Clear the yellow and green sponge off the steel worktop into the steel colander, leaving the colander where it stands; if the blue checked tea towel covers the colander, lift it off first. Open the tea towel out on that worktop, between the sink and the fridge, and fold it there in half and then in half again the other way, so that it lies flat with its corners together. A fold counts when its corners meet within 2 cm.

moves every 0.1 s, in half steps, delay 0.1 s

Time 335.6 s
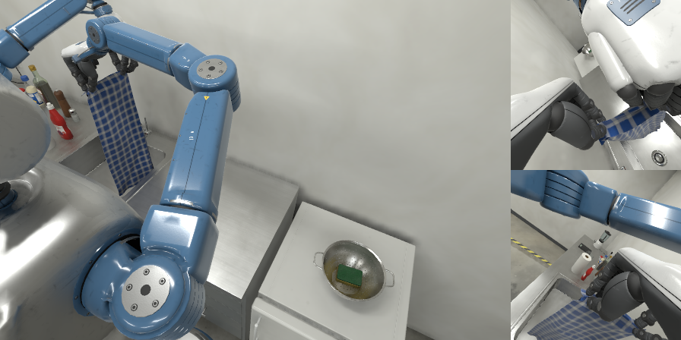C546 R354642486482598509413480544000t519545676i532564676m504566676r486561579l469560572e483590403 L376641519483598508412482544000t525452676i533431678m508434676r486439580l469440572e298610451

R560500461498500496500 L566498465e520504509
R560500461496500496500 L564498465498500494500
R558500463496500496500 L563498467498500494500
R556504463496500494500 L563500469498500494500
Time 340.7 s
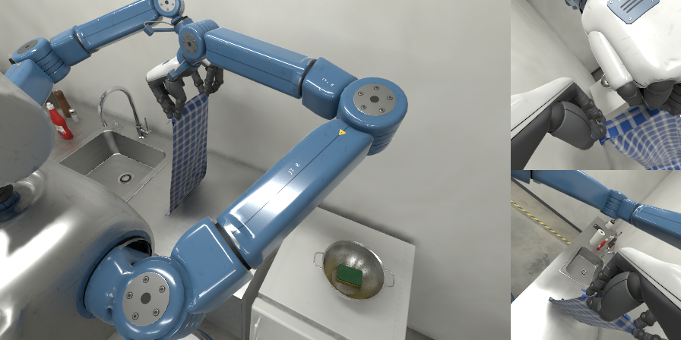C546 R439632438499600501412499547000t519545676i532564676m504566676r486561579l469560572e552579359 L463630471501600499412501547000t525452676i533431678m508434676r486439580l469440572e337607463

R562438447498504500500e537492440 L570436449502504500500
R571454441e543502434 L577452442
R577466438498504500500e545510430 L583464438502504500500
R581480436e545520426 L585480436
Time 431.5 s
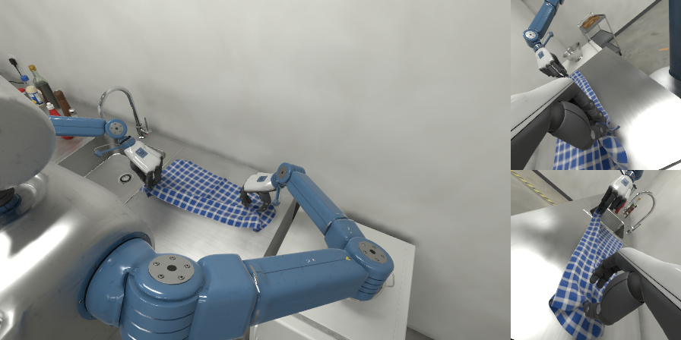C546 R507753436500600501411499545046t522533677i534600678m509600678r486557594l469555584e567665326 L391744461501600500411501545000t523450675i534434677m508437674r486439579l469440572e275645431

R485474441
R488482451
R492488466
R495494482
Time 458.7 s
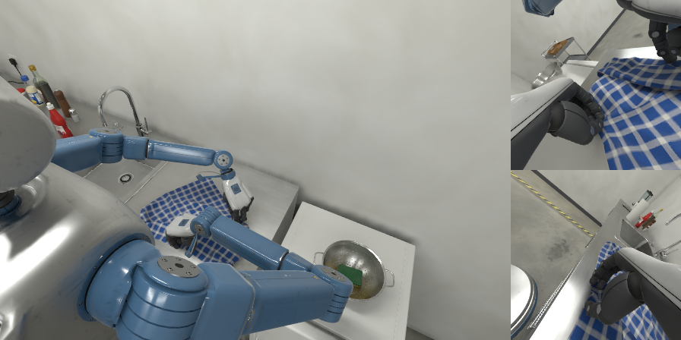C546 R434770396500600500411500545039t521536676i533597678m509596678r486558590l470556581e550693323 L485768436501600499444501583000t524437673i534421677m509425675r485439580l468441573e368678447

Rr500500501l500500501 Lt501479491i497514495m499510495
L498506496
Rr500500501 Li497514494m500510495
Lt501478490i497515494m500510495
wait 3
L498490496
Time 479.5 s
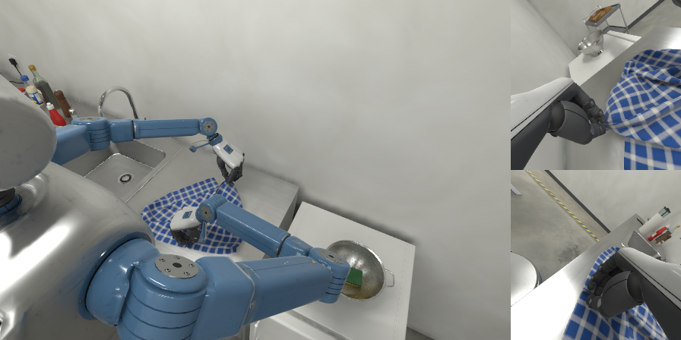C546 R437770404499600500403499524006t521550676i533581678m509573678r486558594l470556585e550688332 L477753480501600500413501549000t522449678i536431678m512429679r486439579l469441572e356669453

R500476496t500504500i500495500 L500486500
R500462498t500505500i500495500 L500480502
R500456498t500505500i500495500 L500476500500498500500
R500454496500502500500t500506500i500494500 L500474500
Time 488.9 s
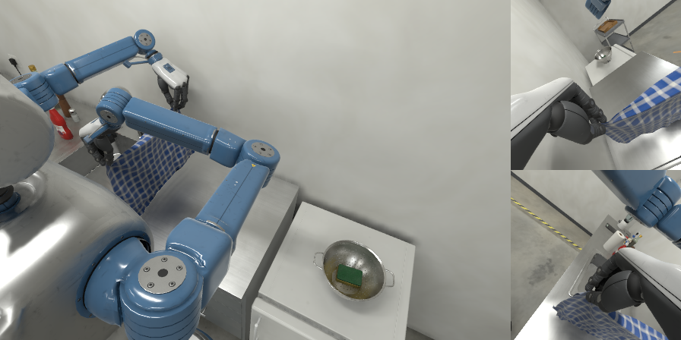C546 R372683435501600499411502545000t526556677i537574679m510566677r486561580l469560572e504648396 L417682522502600499411502545000t522449678i536431678m512429679r486439579l469441572e319633459

R484500505e496472508 L484502505
hold
hold
hold
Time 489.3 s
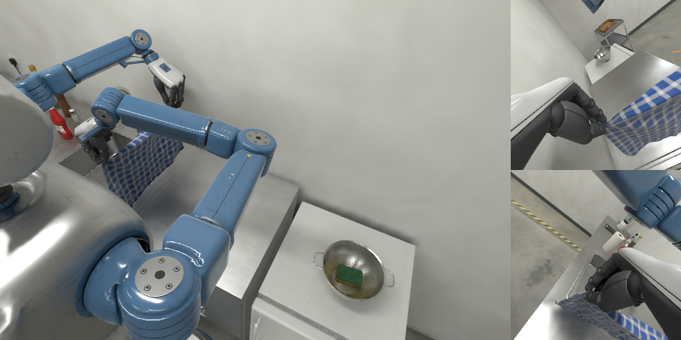C546 R369684437501600500411501545000t526556677i537574679m510566677r486561580l469560572e502640399 L413683524501600499411502545000t522449678i536431678m512429679r486439579l469441572e318633458

hold
hold
hold
hold
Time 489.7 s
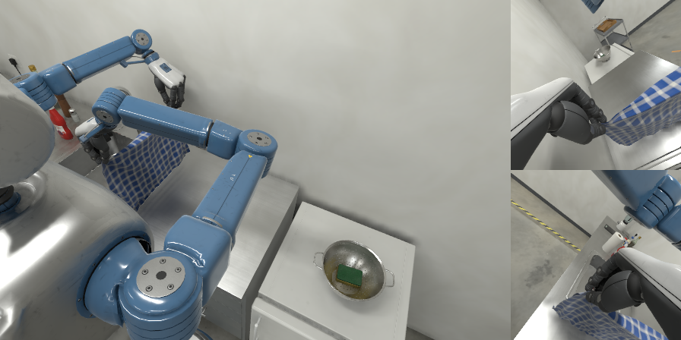C546 R369684437500600500411500545000t526556677i537574679m510566677r486561580l469560572e502641399 L413683524501600499411501545000t522449678i536431678m512429679r486439579l469441572e318633458

hold
hold
hold
hold
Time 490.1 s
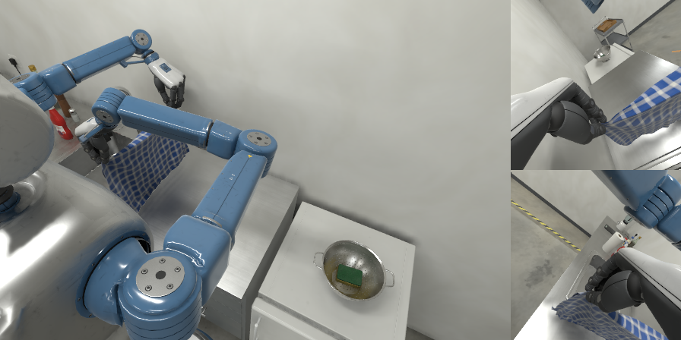C546 R369684437500600500411500545000t526556677i537574679m510566677r486561580l469560572e502641399 L413683524501600499411501545000t522449678i536431678m512429679r486439579l469441572e318633458

hold
hold
hold
hold
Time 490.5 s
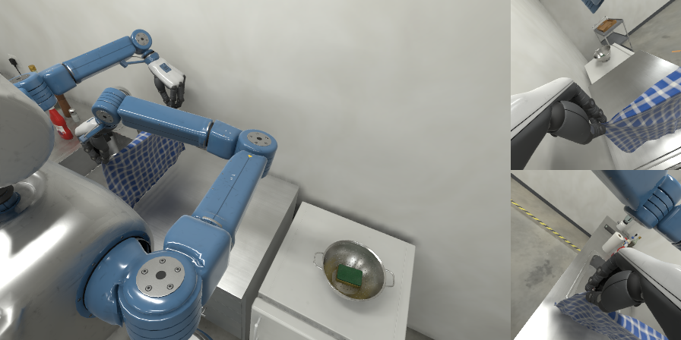C546 R369684437500600500411500546000t526556677i537574679m510566677r486561580l469560572e502641399 L413683524501600499411501545000t522449678i536431678m512429679r486439579l469441572e318633458

hold
hold
hold
hold
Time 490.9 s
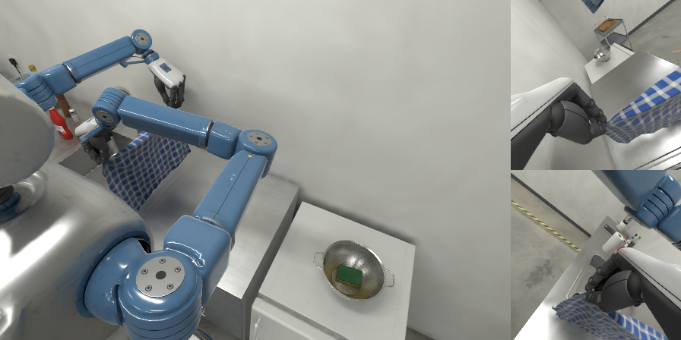C546 R369684437500600500411500545000t526556677i537574679m510566677r486561580l469560572e502641399 L413683524501600499411501545000t522449678i536431678m512429679r486439579l469441572e318633458

hold
hold
hold
hold
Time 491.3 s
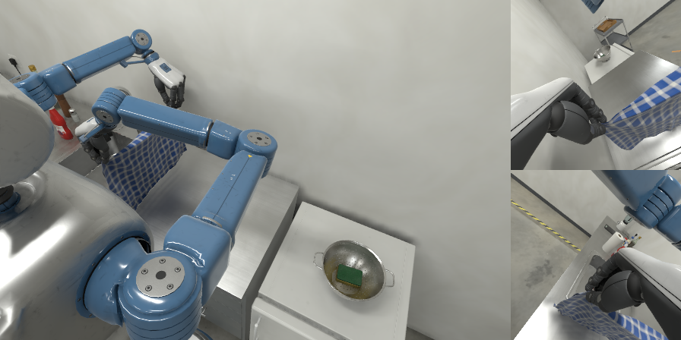C546 R369684437500600500411500546000t526556677i537574679m510566677r486561580l469560572e502641399 L413683524501600499411501545000t522449678i536431678m512429679r486439579l469441572e318633458

hold
hold
hold
hold
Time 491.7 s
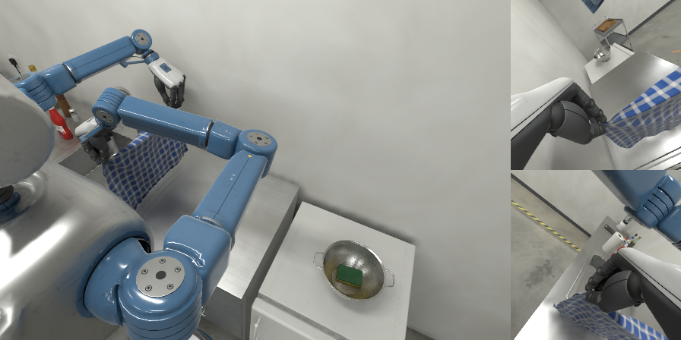C546 R369684437500600500411500546000t526556677i537574679m510566677r486561580l469560572e502641399 L413683524501600499411501545000t522449678i536431678m512429679r486439579l469441572e318633458

hold
hold
hold
hold
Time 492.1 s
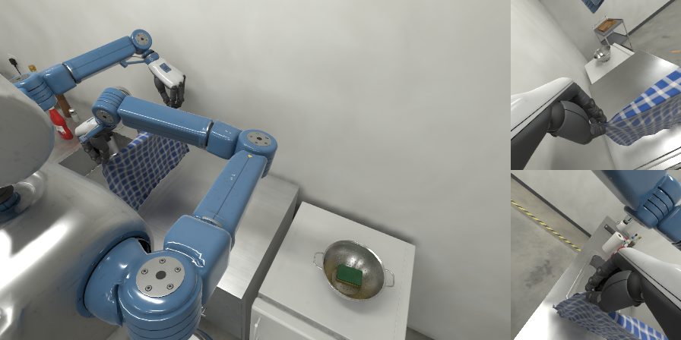C546 R369684437500600500411500546000t526556677i537574679m510566677r486561580l469560572e502641399 L413683524501600499411501545000t522449678i536431678m512429679r486439579l469441572e318633458

hold
hold
hold
hold
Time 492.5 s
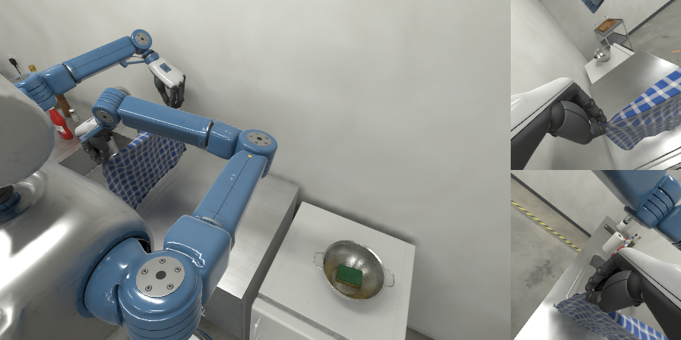C546 R369684437500600500411500546000t526556677i537574679m510566677r486561580l469560572e502641399 L413683524501600499411501545000t522449678i536431678m512429679r486439579l469441572e318633458

hold
hold
hold
hold
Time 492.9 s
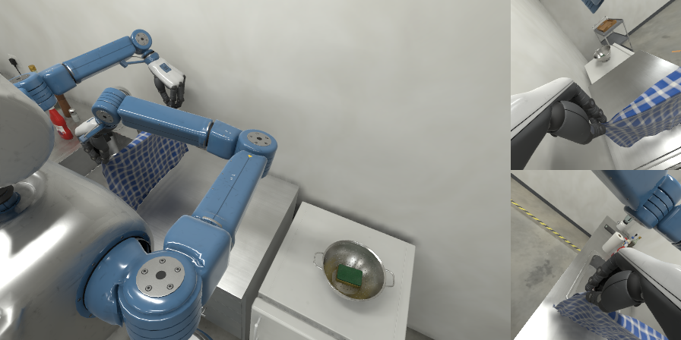C546 R369684437500600500411500546000t526556677i537574679m510566677r486561580l469560572e502641399 L413683524501600499411501545000t522449678i536431678m512429679r486439579l469441572e318633458

hold
hold
R525488483e528464497 L527486483
R539478476e548450492 L539476476
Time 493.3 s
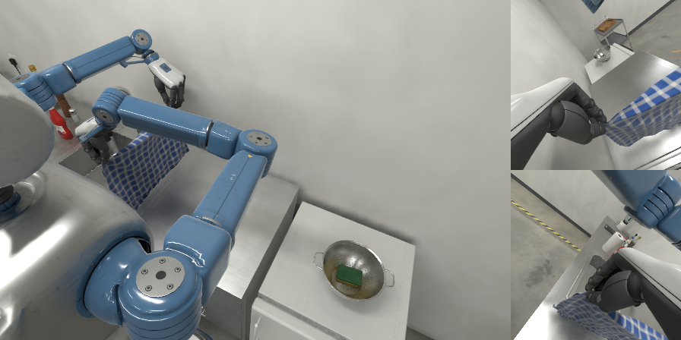C546 R369684436500600500411500545000t526556677i537574679m510566677r486561580l469560572e502641399 L414683524501600499411501545000t522449678i536431678m512429679r486439579l469441572e318633458

R486468505e483458513 L486468503
R429474531e421466532 L430472533
R470492507e479450513 L472490509
R551512470e567470479 L553512467
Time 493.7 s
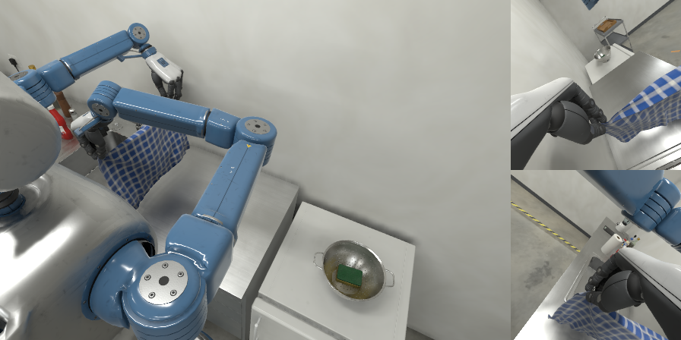C546 R366679438501600499411501546000t526556677i537574679m510566677r486561580l469560572e500627401 L410678525502600499411502545000t522449678i536431678m512429679r486439579l469441572e317631458

R547516478 L547520474
R488512507 L486512507
R469512512 L467508514
R488512501 L488510501
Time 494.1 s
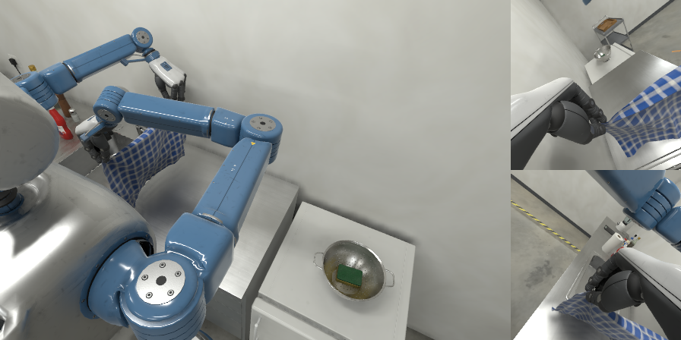C546 R369682437500600500411500545000t526556677i537574679m510566677r486561580l469560572e504628400 L414681524501600500411501545000t522449678i536431678m512429679r486439579l469441572e318633458

R502506494 L502506494
R506498492 L506498492
hold
R504496494 L504494494
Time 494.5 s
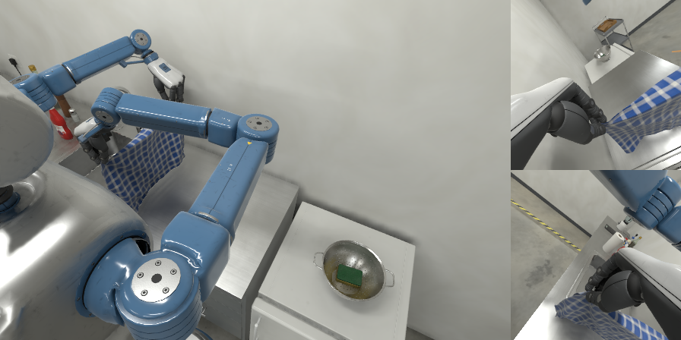C546 R369684437500600500411500545000t526556677i537574679m510566677r486561580l469560572e504629400 L413683524501600499411501545000t522449678i536431678m512429679r486439579l469441572e318634458

L502496496
R500498498
L500498498
hold
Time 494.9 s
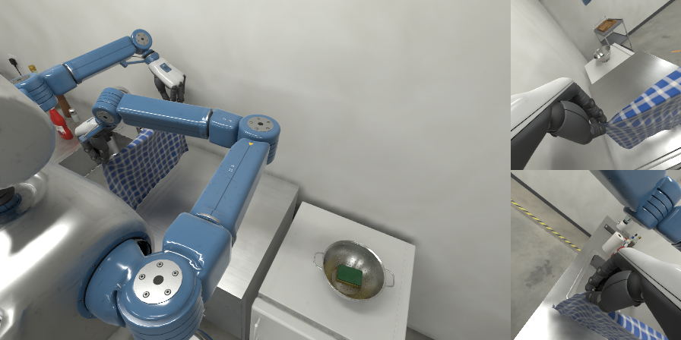C546 R369684437500600500411500546000t526556677i537574679m510566677r486561580l469560572e504628400 L413683524501600499411501545000t522449678i536431678m512429679r486439579l469441572e318633458

hold
hold
hold
hold
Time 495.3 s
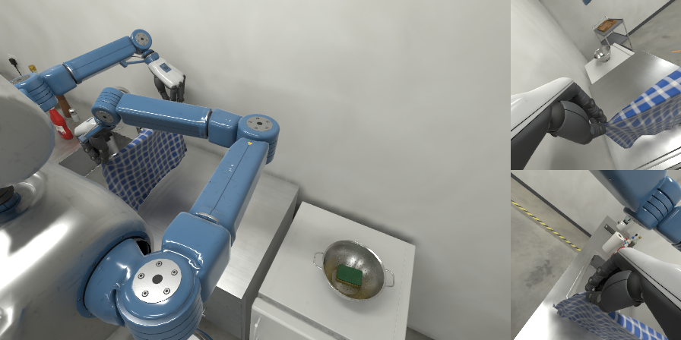C546 R369684437500600500411500546000t526556677i537574679m510566677r486561580l469560572e504628400 L413683524501600499411501545000t522449678i536431678m512429679r486439579l469441572e318634458

R502498496
hold
hold
hold
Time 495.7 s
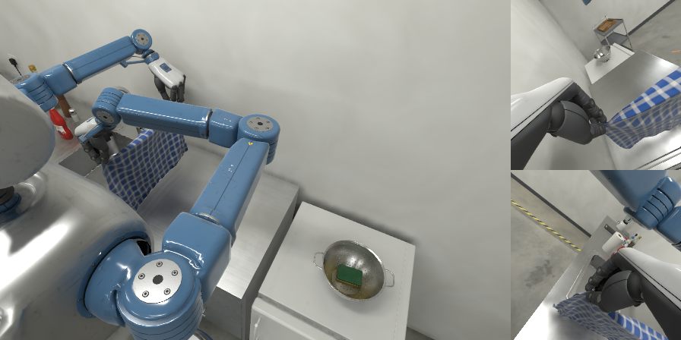C546 R369684437500600500411500546000t526556677i537574679m510566677r486561580l469560572e504629400 L413683524501600499411501545000t522449678i536431678m512429679r486439579l469441572e318634458

hold
hold
hold
hold
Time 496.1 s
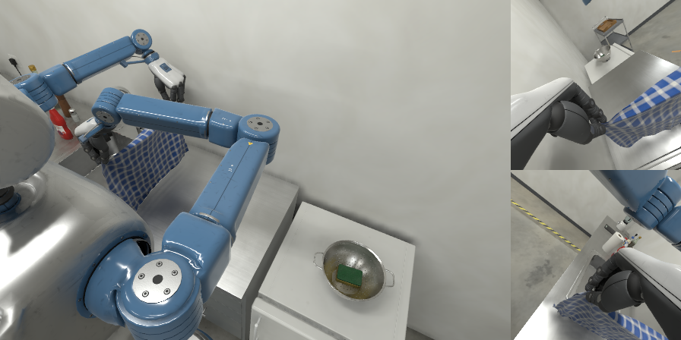C546 R369684437500600500411500546000t526556677i537574679m510566677r486561580l469560572e504629400 L413683524501600499411501545000t522449678i536431678m512429679r486439579l469441572e318634458

hold
hold
hold
hold
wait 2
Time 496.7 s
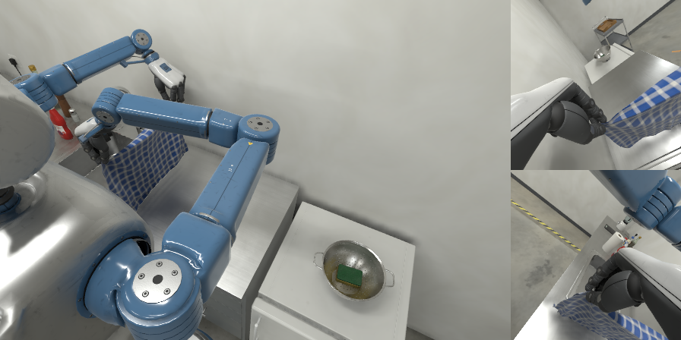C546 R369684437500600500411500546000t526556677i537574679m510566677r486561580l469560572e504629400 L413683524501600499411501545000t522449678i536431678m512429679r486439579l469441572e318634458

R519496487 L517496487
R539496476 L537496476
R562496465 L562494463e532500508
R580496456 L582492454e543498512
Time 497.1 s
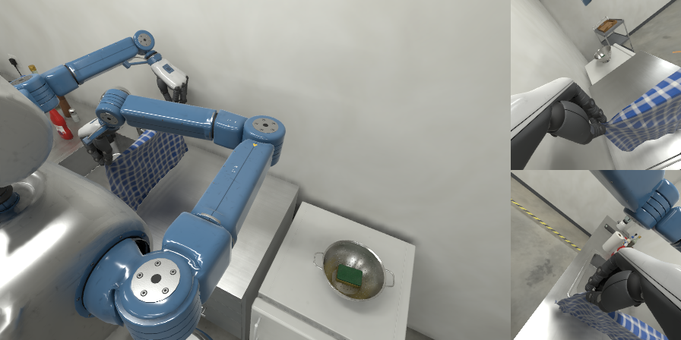C546 R374684434500600500411500546000t526556677i537574679m510566677r486561580l469560572e508629399 L418683521501600499411501545000t522449678i536431678m512429679r486439579l469441572e319634459

R590494452 L592492450e549502512
R592496450 L592496450e553508512
R590496452 L590494450e555506511
R590496452e583496444 L588492450e557504509
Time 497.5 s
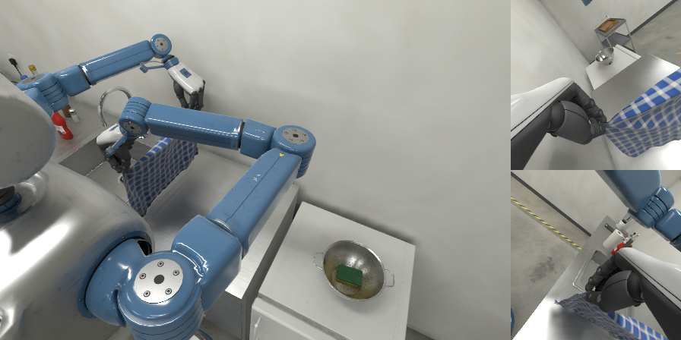C546 R393683424499600501411499546000t526556677i537574679m510566676r486561580l469560572e526629390 L438682512500600499411501545000t522449678i536431678m512429679r486439579l469441572e327634461

R590494452e583492438 L588492450e556504507
R590494450e581494432 L590494450e564504509
R592496450 L590494450e570504509
R594494449 L592492450e570506505
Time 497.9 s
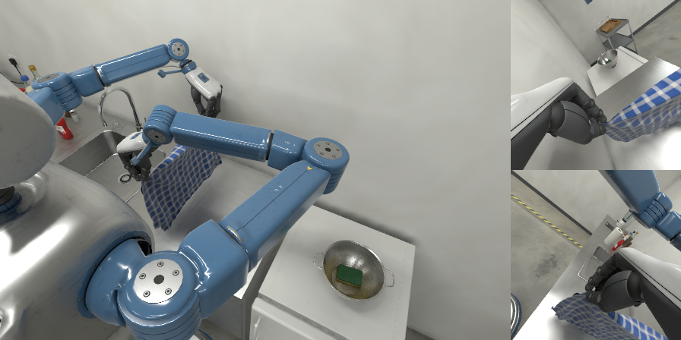C546 R412682415499600501411499546000t526556677i537574679m510566676r486561580l469560572e544629376 L457681502500600499411501545000t522449678i536431678m512429679r486439579l469441572e337634462

R594494451 L592494448e568502503
R592496450 L590496448
R590496450 L588494450
R590496452 L590494450
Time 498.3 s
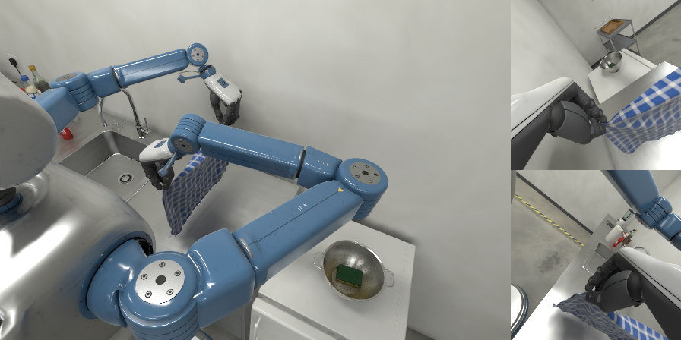C546 R432681405499600501411499546000t526556677i537574679m510566676r486561580l469560572e561628358 L476681492500600499411501545000t522449678i536431678m512429679r486439579l469441572e351633463

R592496452 L590492450e580498494
R592496452 L590494450e582494492
R592496452 L588492450e586494490
R590496452 L588494450e587496486
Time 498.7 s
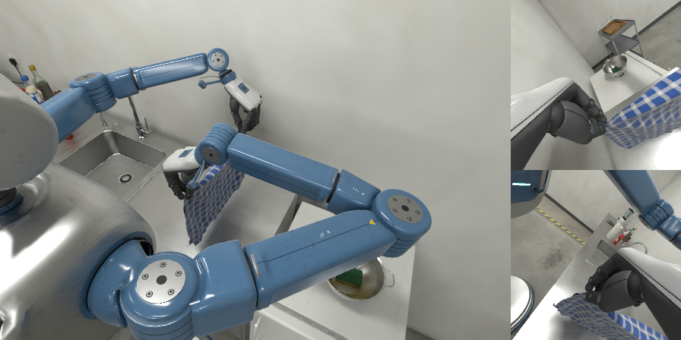C546 R452681395499600501411499546000t526556677i537574679m510566676r486561580l469560572e574628334 L496680482500600499411501545000t522449678i536431678m512429679r486439579l469441572e367633463

R590494452 L588494450502500498500e587496482
R590494454 L586494452e587498478
R590496454 L586494452e589496474
R588496454 L586494452e591494470
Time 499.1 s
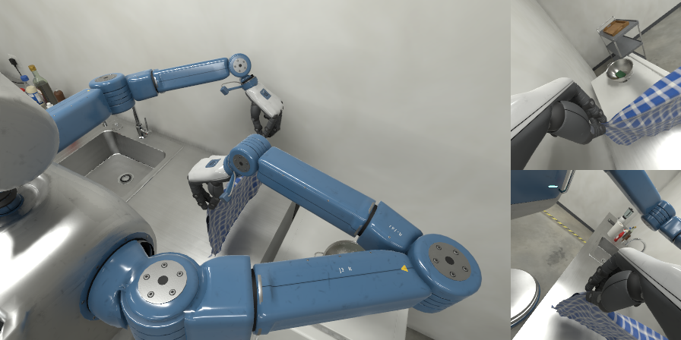C546 R474680383499600501411499546000t526556677i537574679m510566676r486561580l469560572e582625298 L518679470500600499411500545000t522449678i536431678m512429679r486439579l469441572e388631458

R586498456 L582496454e591492468
R582500458 L578498456
R570504463498500498500 L568502461
R561504469 L559502467
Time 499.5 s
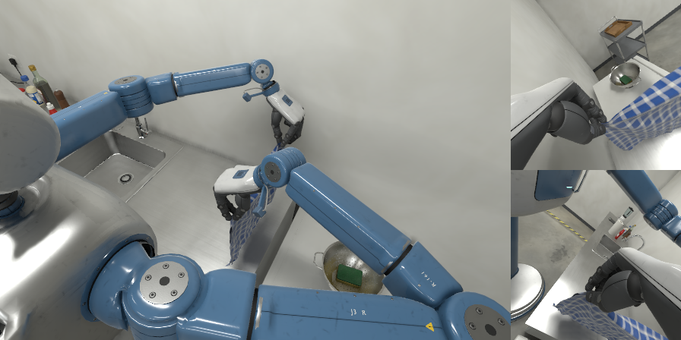C546 R492681374499600501411499545000t526556677i537574679m510566676r486561580l469560572e582624274 L536679461500600499411500545000t522449678i536431678m512429679r486439579l469441572e405629451

R557506471e489486438 L551506472
R555508471 L549510472e560490463
R553510471 L551510470e564478461
R553514471 L551510470
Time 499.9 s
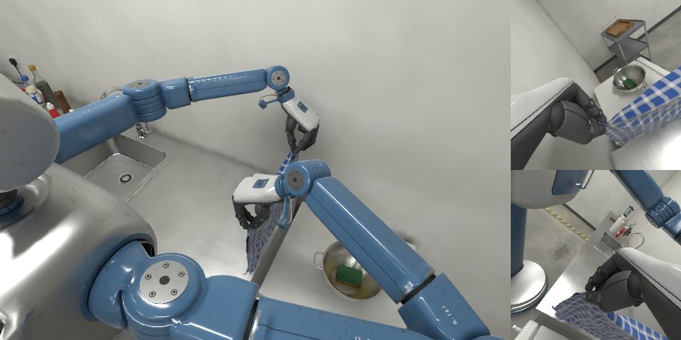C546 R502682369499600501411499545000t526556677i537574679m510566676r486561580l469560572e580621262 L547682456500600499411501545000t522449678i536431678m512429679r486439579l469441572e414628446

R551516472 L549514470
R545520474 L543520474
R529528485 L527526483
R512534493 L510532492
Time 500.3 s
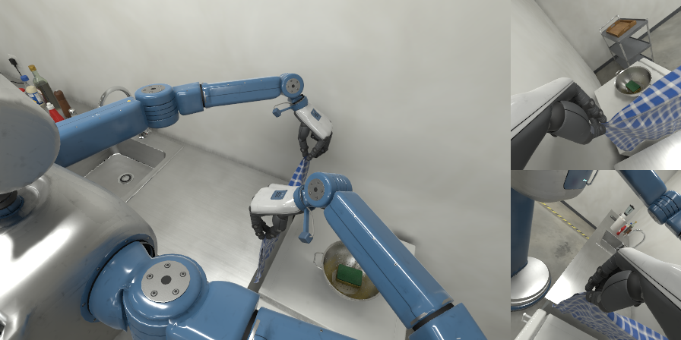C546 R514687363499600501411499545000t526556677i537574679m510566676r486561580l469560572e576620251 L558686450500600499411501545000t522449678i536431678m512429679r486439579l469441572e426627438

R500536498 L498536498
R496536500 L494538500
R496534500500500498500 L494536498
R498530498 L496528496
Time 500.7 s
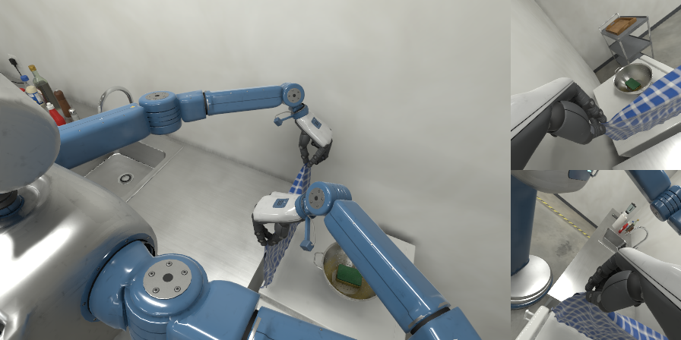C546 R514695363499600500411500545000t526556677i537574679m510566676r486561580l469560572e576621250 L559694450501600499411501545000t522449678i536431678m512429679r486439579l469441572e428632436

R498518496 L498514494
hold
hold
hold
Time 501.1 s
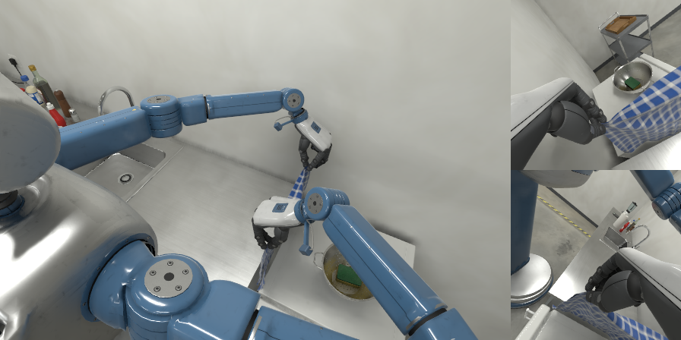C546 R515699363500600500411500545000t526556677i537574679m510566676r486561580l469560572e576622250 L559698450501600500411501545000t522449678i536431678m512429679r486439579l469441572e428635435

hold
hold
L494498500
R494496502 L490498500e512496491
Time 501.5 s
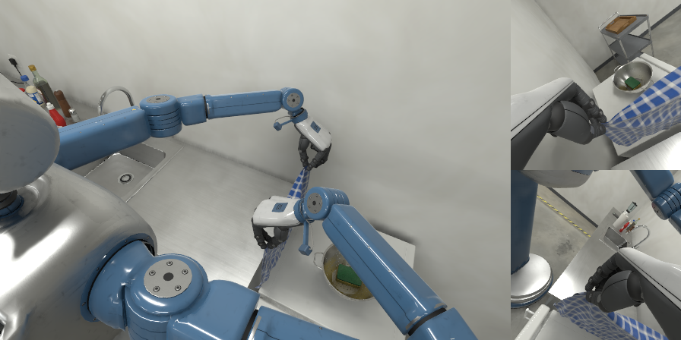C546 R515699363500600500411500545000t526556677i537574679m510566676r486561580l469560572e576622250 L559698450501600500411501545000t522449678i536431678m512429679r486439579l469441572e428635435

R494496502 L490496500e510496492
Le514494489
L494496498
hold
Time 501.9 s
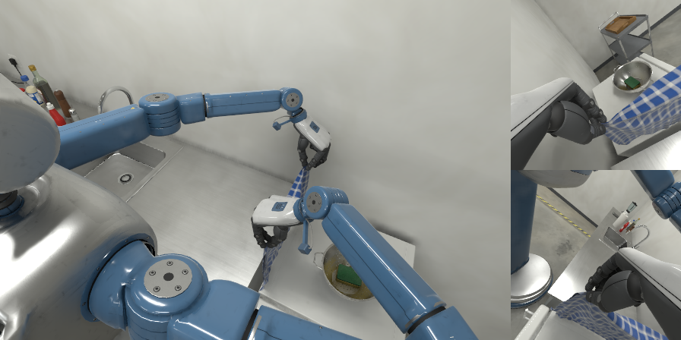C546 R514698363500600500411500545000t526556677i537574679m510566676r486561580l469560572e576622251 L558698450501600500411501545000t522449678i536431678m512429679r486439579l469441572e427633436

hold
hold
hold
hold
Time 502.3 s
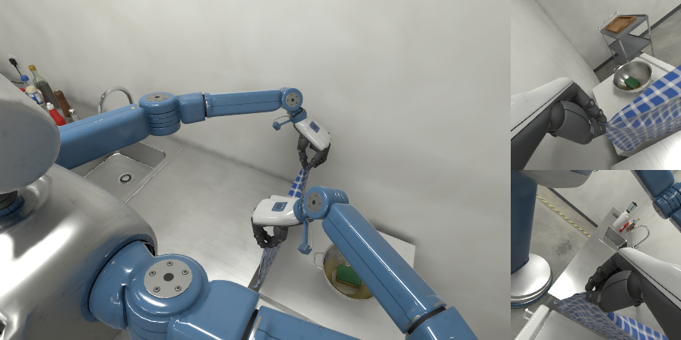C546 R514698363500600500411500545000t526556677i537574679m510566676r486561580l469560572e576622251 L558698450501600500411501545000t522449678i536431678m512429679r486439579l469441572e427633436

hold
hold
hold
hold
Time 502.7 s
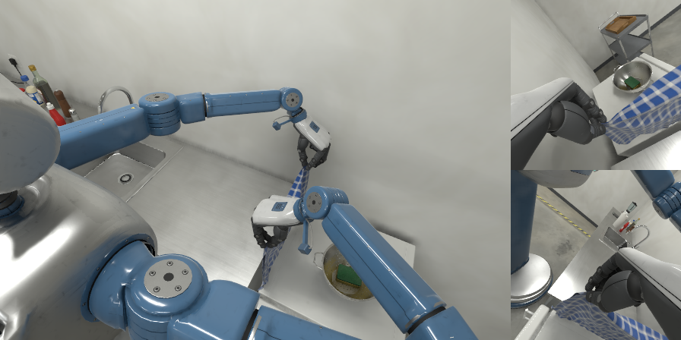C546 R514698363500600500411500545000t526556677i537574679m510566676r486561580l469560572e576622251 L558698450501600500411501545000t522449678i536431678m512429679r486439579l469441572e427633436

hold
hold
hold
hold
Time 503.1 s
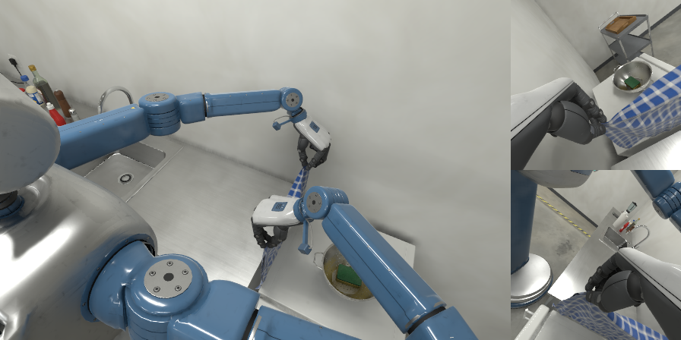C546 R514698363500600500411500545000t526556677i537574679m510566676r486561580l469560572e576622251 L558698450501600500411501545000t522449678i536431678m512429679r486439579l469441572e427633436

hold
hold
hold
hold
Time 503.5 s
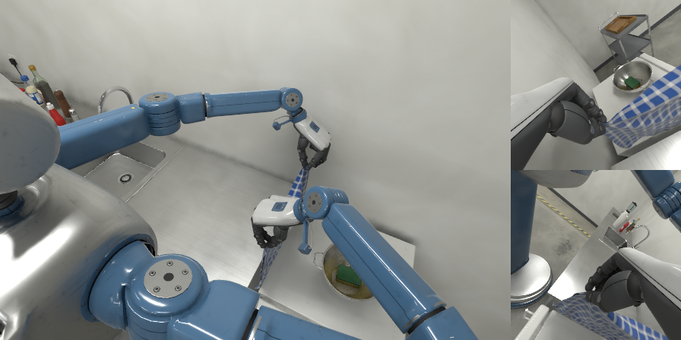C546 R514698363500600500411500545000t526556677i537574679m510566676r486561580l469560572e576622251 L558698450501600500411501545000t522449678i536431678m512429679r486439579l469441572e427633436

hold
hold
hold
hold
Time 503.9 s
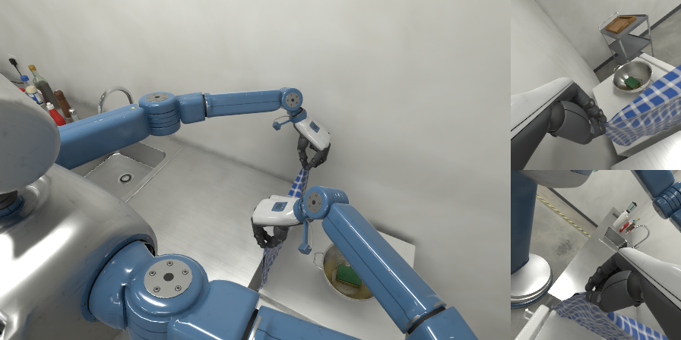C546 R514698363500600500411500545000t526556677i537574679m510566676r486561580l469560572e576622251 L558698450501600500411501545000t522449678i536431678m512429679r486439579l469441572e427633436

hold
hold
hold
hold
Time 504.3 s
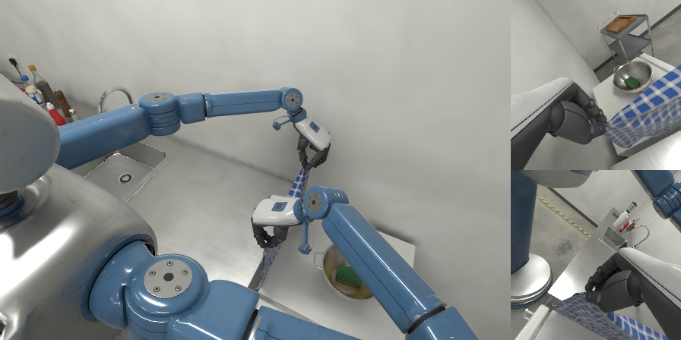C546 R514698363500600500411500545000t526556677i537574679m510566676r486561580l469560572e576622251 L558698450501600500411501545000t522449678i536431678m512429679r486439579l469441572e427633436

hold
hold
hold
hold
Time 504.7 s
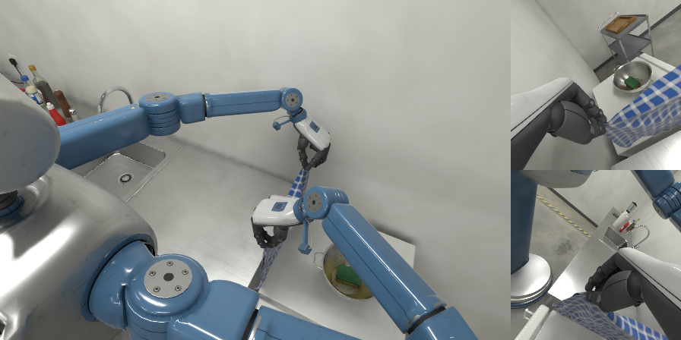C546 R514698363500600500411500545000t526556677i537574679m510566676r486561580l469560572e576622251 L558698450501600500411501545000t522449678i536431678m512429679r486439579l469441572e427633436

hold
R480502507 L480500505
R465506516 L463504514
R451508522 L449508524
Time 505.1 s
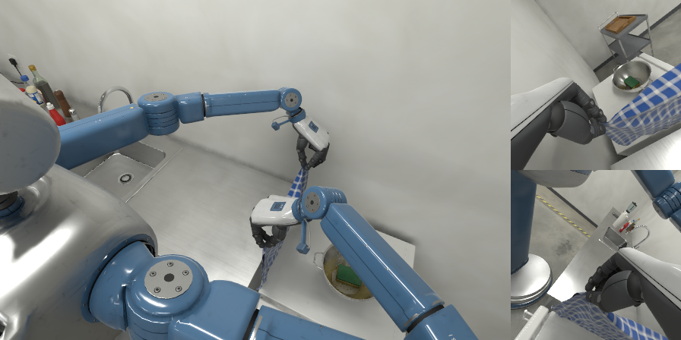C546 R512699364500600500411500545000t526556677i537574679m510566676r486561580l469560572e577622252 L556698451501600500411501545000t522449678i536431678m512429679r486439579l469441572e426634437

R445508527 L445510527
R443508525 L443510525
R445508523 L445508523
R445508525e513512559 L443506525
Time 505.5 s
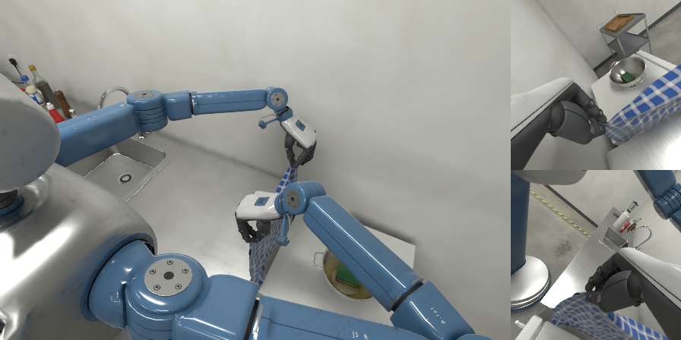C546 R501701370500600499411500545000t526556677i537574679m510566676r486561580l469560572e580626263 L545701457501600500411501545000t522449678i536431678m512429679r486439579l469441572e415637445

R441508525e511512568 L441506527
R435506529e510520574 L435506529e461506522
R431506531 L433506531e457506520
R431504531 L432506533e457504520
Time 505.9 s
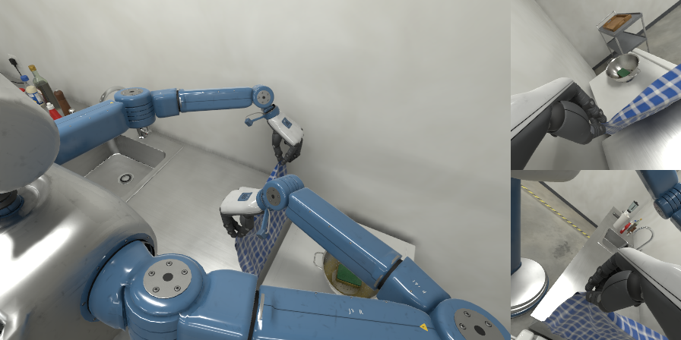C546 R488704377500600499411501545000t526556677i537574679m510566676r486561580l469560572e582631282 L532703464501600500411501545000t522449678i536431678m512429679r486439579l469441572e399639453

R433504531 L432506533
R433506529 L433506531
R433510529 L435508529
R435516529 L435516531498500500500
